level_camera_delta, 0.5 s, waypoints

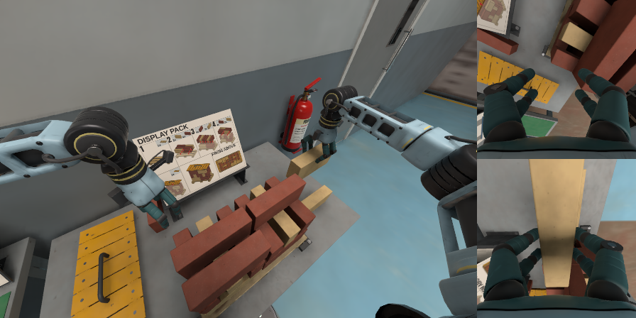R 297 429 453, 0 100 0, 55 0 -83, 43, tips 18 -29 130, 19 30 131, -19 30 131, -19 -29 131. L -194 364 186, 6 100 -4, 85 -7 -52, 62, tips 19 39 131, 19 -39 131, -19 -39 131, -19 39 131. Base. Camera 779, 0 71 70, 100 0 0

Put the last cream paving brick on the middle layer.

R353442502501500500485t500529488i500454476m500454476r500544477 L362500543502445504501i500500500m500500500r500500500 B500500500
